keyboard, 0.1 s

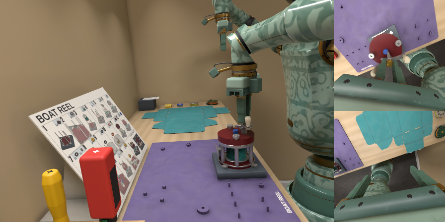R 276 -12 1112, 0 100 0, 19 0 98, 110. L 206 192 613, 0 100 0, 69 0 72, 18. Base. Camera 358, -2 24 97, 100 10 0

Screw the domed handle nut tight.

L> e13 x8
